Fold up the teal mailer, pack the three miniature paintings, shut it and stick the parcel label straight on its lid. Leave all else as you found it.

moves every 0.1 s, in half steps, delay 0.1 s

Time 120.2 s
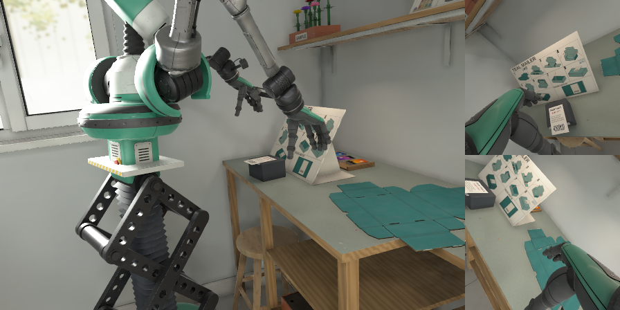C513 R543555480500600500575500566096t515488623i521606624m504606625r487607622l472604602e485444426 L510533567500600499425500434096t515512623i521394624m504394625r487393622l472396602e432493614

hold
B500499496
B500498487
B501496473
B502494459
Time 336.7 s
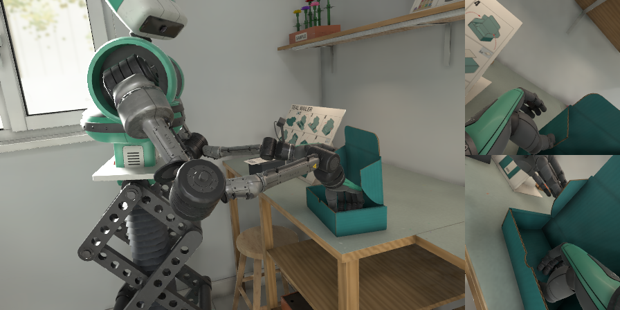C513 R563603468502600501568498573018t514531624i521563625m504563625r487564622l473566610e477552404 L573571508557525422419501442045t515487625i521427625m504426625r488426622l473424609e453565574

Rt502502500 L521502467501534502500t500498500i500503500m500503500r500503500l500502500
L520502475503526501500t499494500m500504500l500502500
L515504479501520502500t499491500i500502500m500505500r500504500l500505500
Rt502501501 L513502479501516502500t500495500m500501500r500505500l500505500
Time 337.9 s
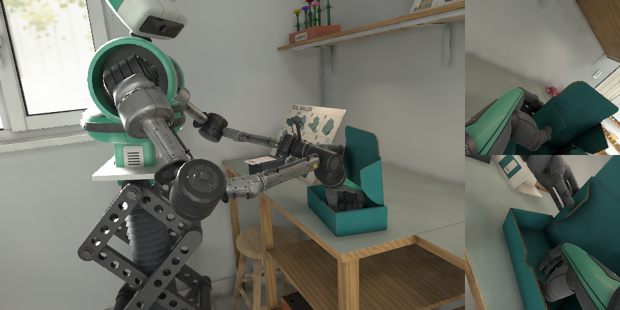C513 R563603468502600501568498573017t514531625i521563625m504563625r487564622l473566610e477552404 L578571498528526408404502472021t516471623i521436624m504434624r487431621l472435609e474548585

Rt504500500 L506502489500506500500t500492499i500507499m500505500l501501500
L505502485498506501500t501492498i500507498m500505499r500502500l501501500
R496528500 L504502483498506501500t501491498i500508498m500505499
Rt505500501 Lt501490497i500509498m500506498r500502500
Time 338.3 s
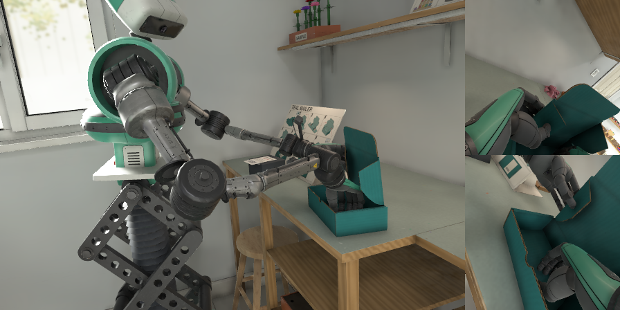C513 R563603468502600501568498573017t514531624i521563625m504563625r487564622l473566610e477552404 L578572497525526407403502475013t515466622i521440624m504437624r487433621l472436609e476546585

Lt501490497m500506498r500502500l501501500
Lt501490497i499508498m500507498l501502500
Rt506500500 Lt501491497i499508497m500507498r500502499
Lt501490497i499509497m501507498r500502499l501502500
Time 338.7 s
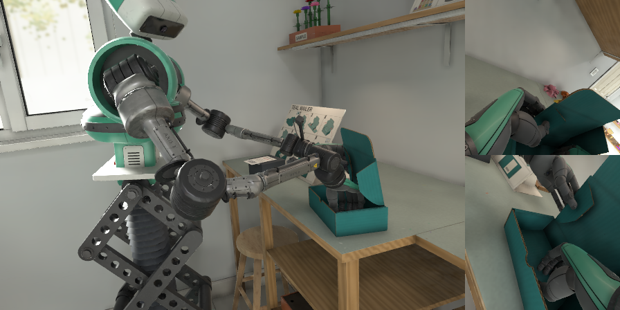C513 R563603468502600501568498573017t514531624i521563625m504563625r487564622l473566610e477552404 L579572497524526407403502476003t515461621i520445623m504441624r487435621l472438609e477545585

Lt501490497i500509497m501507498l501502500
Rt506500501 Lt501488496i500509497l501502500
Rt507500501 L499500487498502501500t502486495i500510496m500508497l501503500
Lt502485494i499511496m500509497r500501500
Lt502484494i499512496
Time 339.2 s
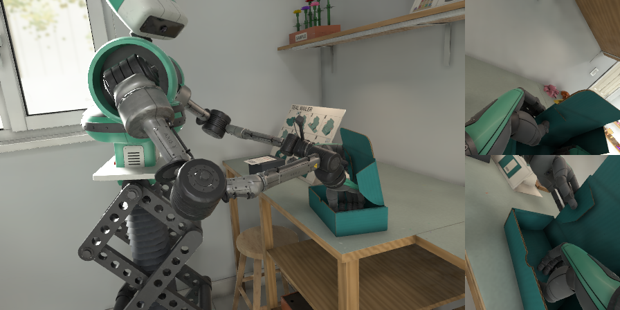C513 R563603468502600501568498573018t514530624i521563625m504563625r487564622l473566610e477552404 L579572497524527407403502476002t515461622i521446624m504442624r487436620l472438609e477545585

Lt502482493m500510496l501504499
Rt507500501 L500502485t503481493i499513495r500502500
Lt502488496i499510496m500508497r500501500l501501500
L500502485t501494499i500506498m501506498
Rt508500500 Lt501497499i500503499m501503499
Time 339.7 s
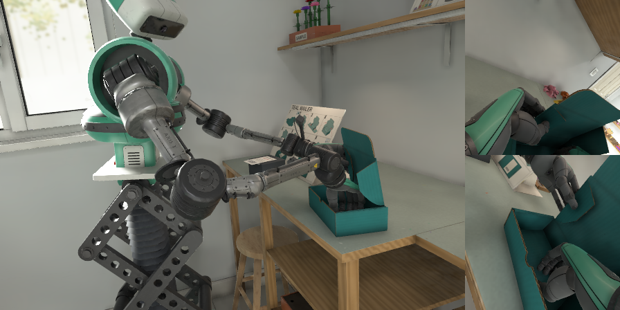C513 R563603468502600501568498573018t514530625i521563625m504563625r487564622l473566610e477552404 L579571497524526406403502476002t515462622i520446624m504443625r487437621l472439609e478545585

L501502487t500499500i500501500m500500499l500500499
Lt500500499i500499500m499499500r500499500l500499500
L501502487t500501500i500499500m499499500r500498500l500498500
Li500499500m500499500r500497500l500498500
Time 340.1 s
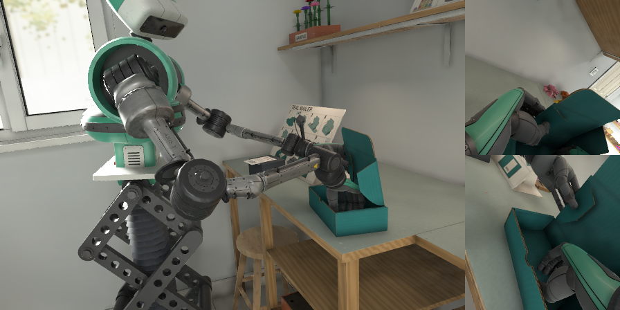C513 R563603468502600501568498573017t515531624i521563625m504563625r487564622l473566610e477552404 L579571497524526406403502476005t514463622i520444625m503441625r487437621l471438609e478545585

Rt508499501 Li500500499r500498500
Lt501503499i500498499m500498499r500497500l500496500
Lm500498499r500499500l501495501
L502502490t501503499m500498499r500501500
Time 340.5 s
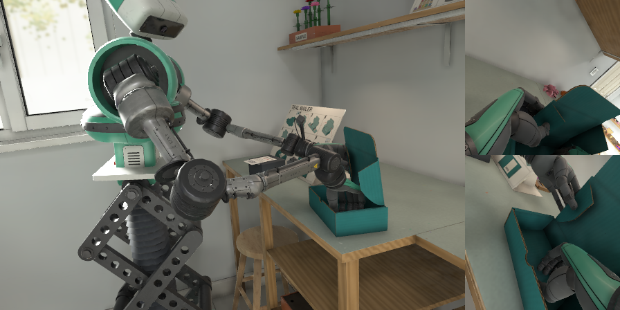C513 R563603468502600501568498573017t515531624i521563625m504563625r487564622l473566610e477552404 L579571496523526406403502476013t514466622i520440625m503437625r487433621l471433609e478545585

Lr500503500
L502504504498502496500t501510502i500491500m501492500r500496500l501493500
Rt508498502 L500506520500502489500t501515503i500486500m501490501r500492501l501491500
L491508541502498488500t501515502i501487500m500493501r500492501l501494500
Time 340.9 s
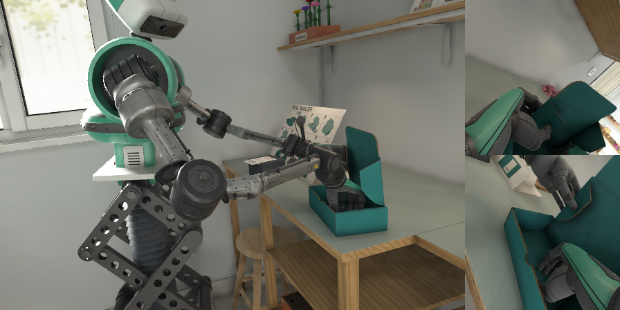C513 R563603468502600501568498573017t515531624i521563625m504563625r487564622l473566610e477552404 L579572497523525406403505478030t515476624i520431625m504430625r487430621l472426609e477546584

L472506557505490496500t501516500i501489500m500493500r500491500l500494500
Rt507497501 L451506564510484502500t500507500i500496500m500496500r500495500l500497500
L435504564518482506500t499502500i500497501m500494500r500495500l500495500
R492516501 L430498555522486506500t499500500i500497500m500495500r500496500l500495500e436486565
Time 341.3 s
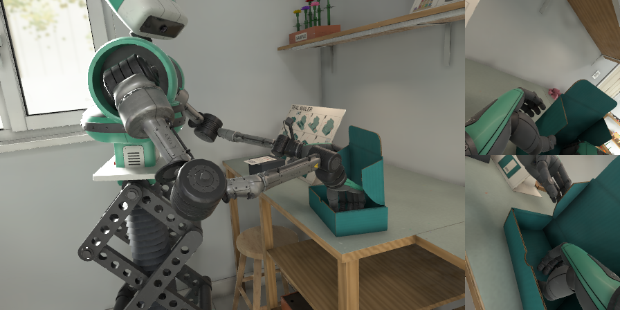C513 R563603468502600501568498573017t515531625i521563625m504563625r487564622l473566610e477552404 L570573509532532411405507469051t516488624i521422625m504423625r487422622l473420609e464549593

R494492502 L431484544522492506500t499499500i500497500e455462569
R500460500500504500500t507496500 L438472532521496509500t500501500i500497500m500497500r500497500l500497500
R506424498502510499500t501498500 L440462527519500509500
R496410491503512497500t495501499 L446454522519502509500t500502500i500498500m500497500r500497500l500498500
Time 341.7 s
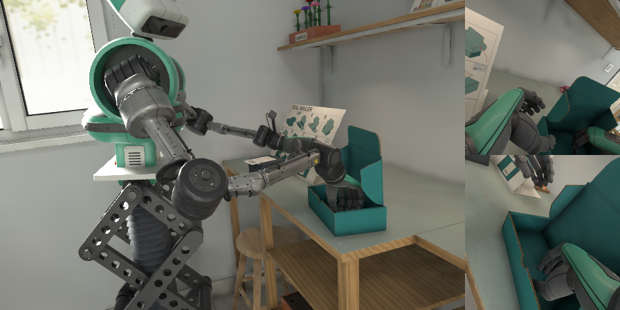C513 R564596468501600501570499572020t522528625i521563625m504563625r487564622l473566610e478550403 L558569517534546418406507466055t515488624i521418625m504418625r487418622l472415609e457540606

R483412485507510495500t493502499 L459448517517502510500m500498500r500498500
R459426474511502489500t495501499i500501500m500501500r500501500l500501500 L470442512515504511500t500502500i500498500m500498500r500498500l500499500
R432440461518492482500 L475440513514504514500l500499500
R408450449523482477500t499499500m500501500 L475438513514504514500t500502500i500498500m500498500r500498500l500499500
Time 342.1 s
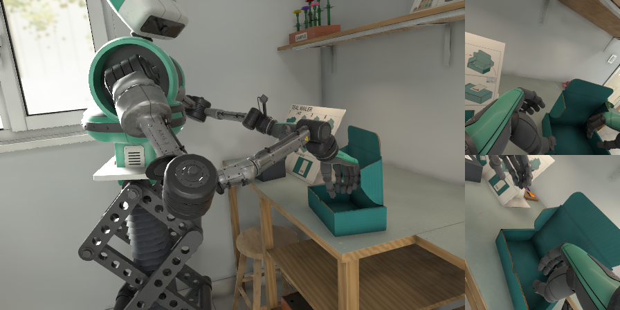C513 R557580464509599508571488569019t516530624i521564625m504564625r487565622l473567610e470546392 L551558520529557423405504468059t515490624i521416625m504416625r487415622l472413609e457528613

R400456442528474478500 L472438511514504512500l500499500
R421466455521478483500e416404418 L478450509512504508500
R460482477511488491500e461438458 L490474506507502506500
hold
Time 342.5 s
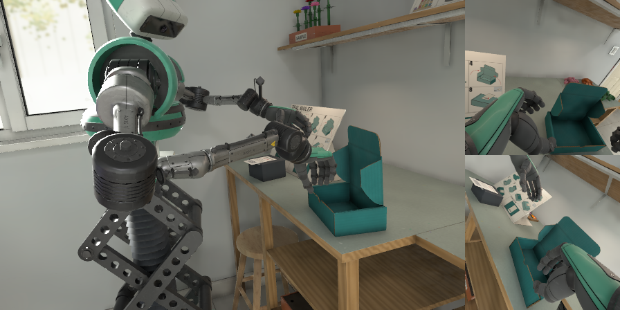C513 R542573456519595523559470575020t515529624i521564625m504564625r487565622l473567610e454532377 L546549522524564427405501470062t515491624i521415625m504415625r487414622l472412609e457521616

hold
hold
hold
hold
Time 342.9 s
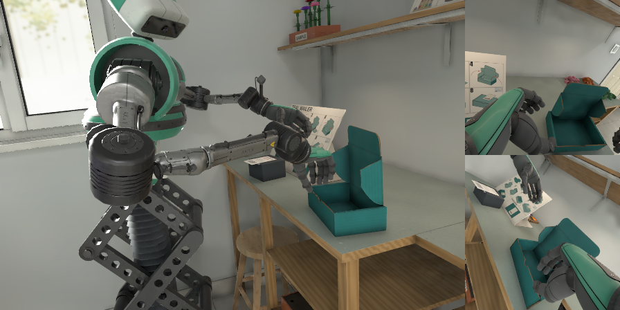C513 R543573456519595524559469575020t515529624i521564625m504564625r487565622l473567610e453530376 L547549522523564427405500470062t515491624i521415625m504414625r487414622l472412609e458520616

R497500499 L497500499
R497502499
L500500500
hold
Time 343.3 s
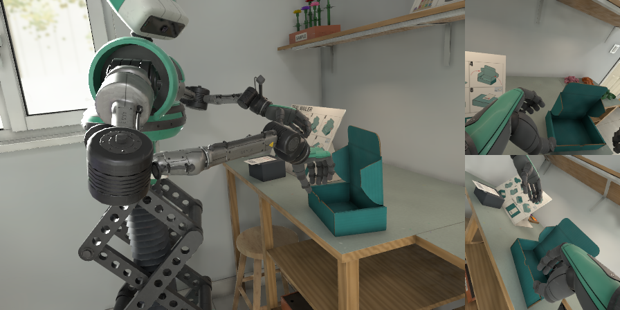C513 R542573455519595524559469575020t515529624i521564625m504564625r487565622l473567610e452529375 L546549522523564427405500470062t515491624i521415625m504414625r487414622l472412609e458520616

hold
L499500503
L500504515500494504500
L501510539498486512500
L500518567498476520500
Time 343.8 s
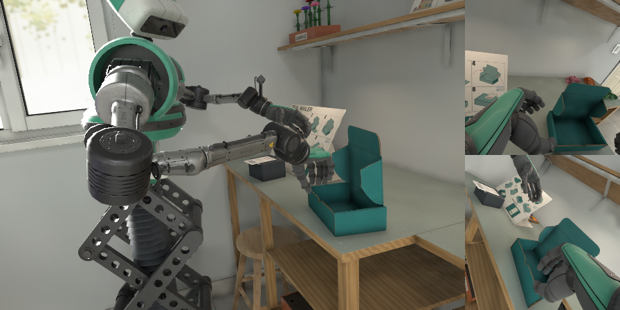C513 R542573455519595524559469575020t515529624i521564625m504564625r487565622l473567610e453529375 L546549524524565427405498467062t515491624i521415625m504414625r487414622l472412609e457520617

L495524597499468529500
L484530623497458536500
L471530644498450542500
L455528657498442546500e429452521
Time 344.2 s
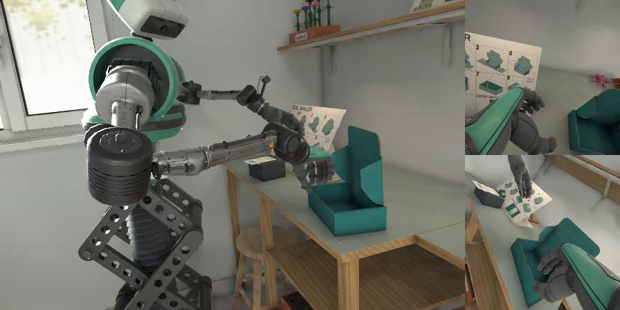C513 R542573455519595524559469575020t515529624i521564625m504564625r487565622l473567610e453530375 L544555549528569433422476442062t515491624i521415625m504414625r487414622l472412609e446512622

L436518665499438550500e423442517
L416510663501434554500
L397494655501432556500
L384478639503432555500e429404495
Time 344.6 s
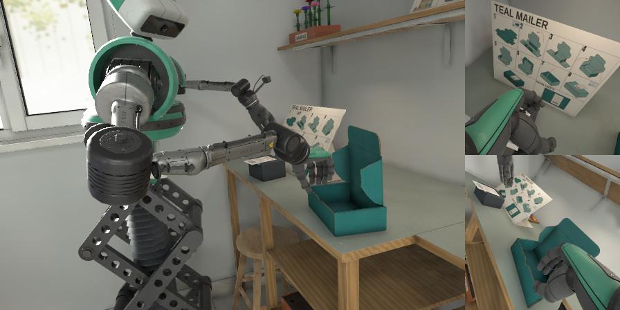C513 R542573455519595524559469575020t515529624i521564625m504564625r487565622l473567610e452529376 L528558582529579446468455417062t515491624i521415625m504414625r487414622l472412609e430498625

L376460618507434553500e436398486
L372446594509438553500e448392474
L378432570510442550500e458392466
L385426546509446548500e470396458
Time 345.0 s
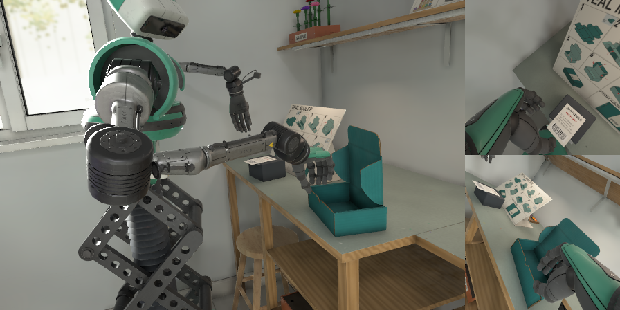C513 R542573455519595524559469575020t515529624i521564625m504564625r487565622l473567610e453529375 L506550601522589459516455412062t515491624i521415625m504414625r487414622l472412609e420481622

L397422523510452546500e483402453
L409422505511460541500e492410449
L423428493511468537500e499420451
L437434485511472532500e504432453
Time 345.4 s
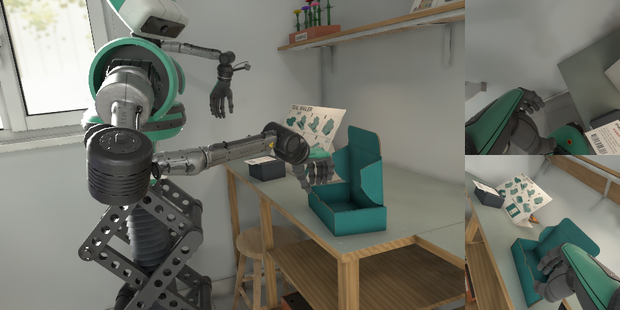C513 R542573455519595524559469575020t515529624i521564625m504564625r487565622l473567610e453529375 L484534605505596472557474422062t515491624i521415625m504414625r487414622l472412609e415458610

L451446481510478528500e509446459
L465460482507484523500e510460468
L478472488504490516500e508472477
L489484494
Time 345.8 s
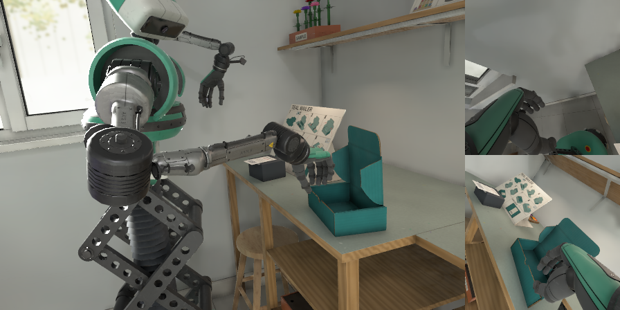C513 R542573455519595524559469575020t515529624i521564625m504564625r487565622l473567610e453530375 L476525602494597478568488428062t515491624i521415625m504414625r487414622l472412609e416450604

L495494498
hold
hold
hold
hold
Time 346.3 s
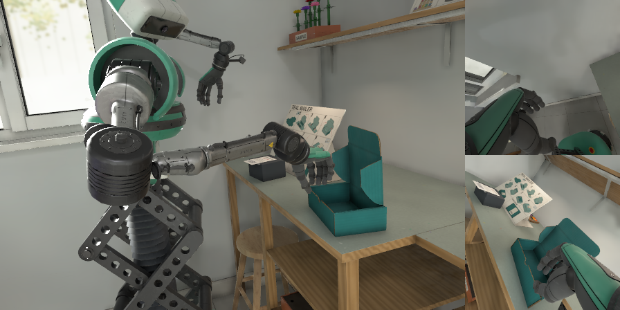C513 R542573455519595524559469575020t515529624i521564625m504564625r487565622l473567610e453529375 L475524602492597478569489429062t515491624i521415625m504414625r487414622l472412609e416448602

hold
L501500502
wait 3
B500500499
L500500500 B500501494
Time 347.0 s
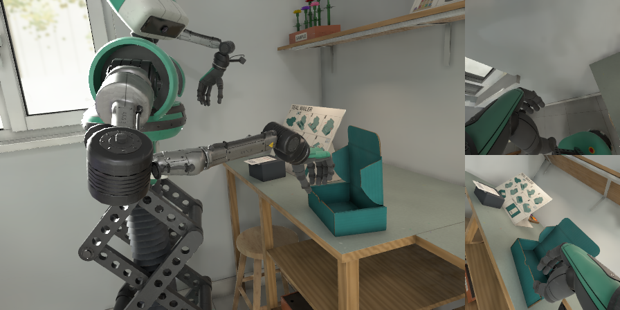C513 R542573455519595524559469575020t515529624i521564625m504564625r487565622l473567610e453529375 L475524602492597478569489429062t515491624i521415625m504414625r487414622l472412609e417448602

B499502485
B499503475
L500500500 B499503467
B499504458
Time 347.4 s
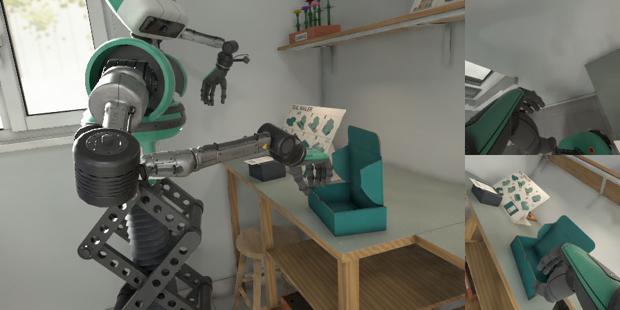C513 R539573451520595523562469572020t515529624i521564625m504564625r487565622l473567610e448529375 L480524601491597478566489426062t515491624i521415625m504414625r487414622l472412609e420448603

B498506449
B498507441
B498507435
B497508429
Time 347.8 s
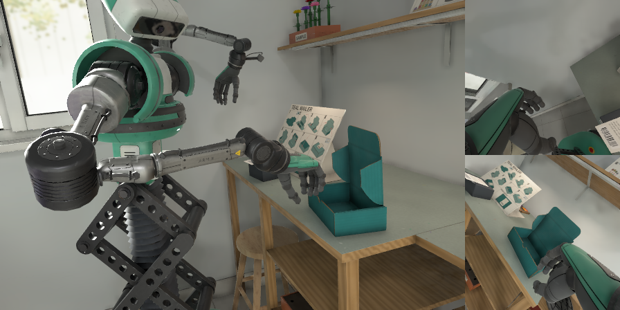C513 R529573435524595519574469560020t515529624i521564625m504564625r487565622l473567610e425529377 L496524593488597480552489415062t515491624i521415625m504414625r487414622l472412609e439448606

B497509423
B497509418
B498509414
B497510412
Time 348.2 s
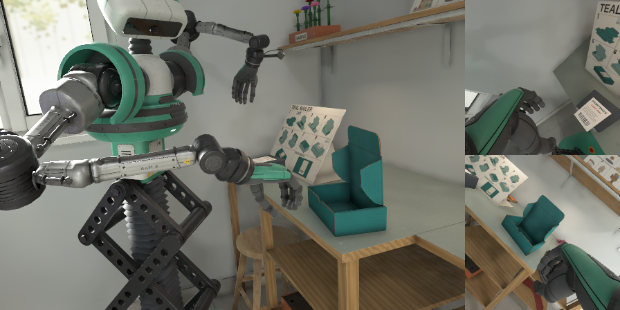C513 R515573420527595514584469545020t515529624i521564625m504564625r487565622l473567610e404529381 L512524581484597482535489407062t515491624i521415625m504414625r487414622l472412609e456448605

B497510411
B497510411
B497510411
B497510412
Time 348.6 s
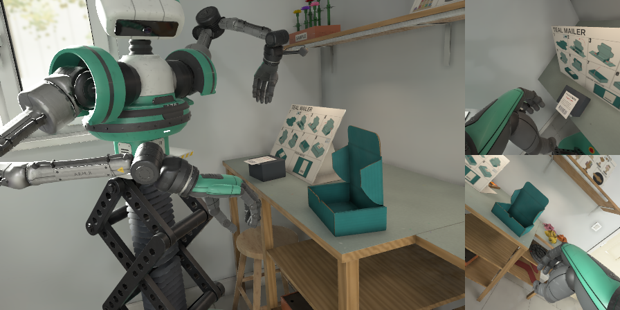C513 R489573404530595506593469520020t515529624i521564625m504564625r487565622l473567610e369529399 L531524559480597488508489401062t515491624i521415625m504414625r487414622l472412609e486448597

B497509414
B498509418
B498509423
B498508429
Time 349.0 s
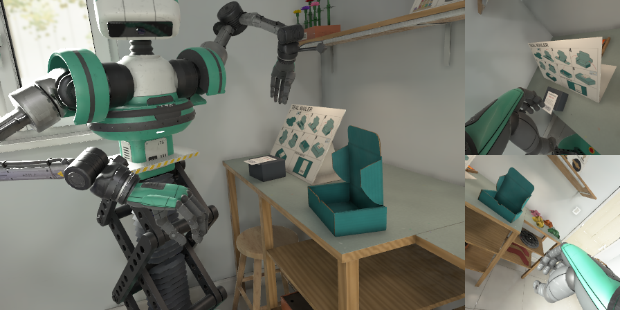C513 R468573397531595500595469501020t515529624i521564625m504564625r487565622l473567610e352529414 L541524540478597492488489401062t515491624i521415625m504414625r487414622l472412609e502448588

B497507435
B498506442
B498506450
B499505458
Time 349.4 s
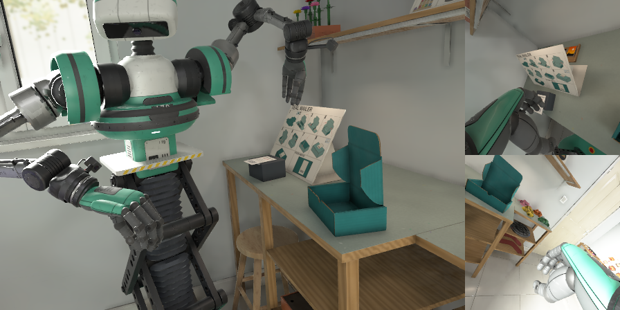C513 R449573394530595495594469484020t515529624i521564625m504564625r487565622l473567610e337529433 L546524523477597496471489405062t515491624i521415625m504414625r487414622l472412609e517448576

B499504467
B499502476
B499501485
hold
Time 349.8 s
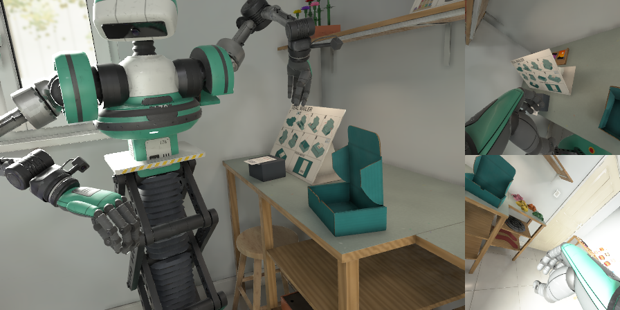C513 R439573394530595492592469476020t515529624i521564625m504564625r487565622l473567610e330529444 L548524513476597498462489408062t515491624i521415625m504414625r487414622l472412609e524448567

B500502498
B499504497
B499507495
B499508493
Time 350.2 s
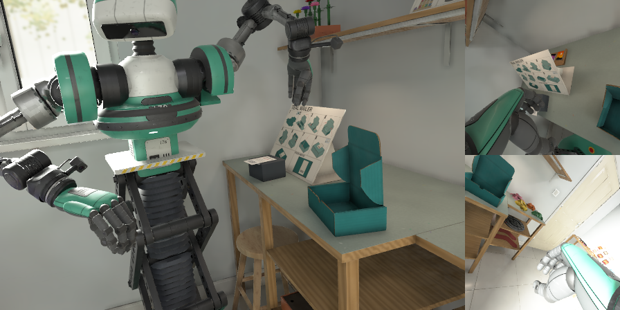C513 R439573395530595492592469475020t515529624i521564625m504564625r487565622l473567610e331529446 L548524513476597498461489408062t515491624i521415625m504414625r487414622l472412609e526448567

B499509492
B498510491
B498510492
B498509493
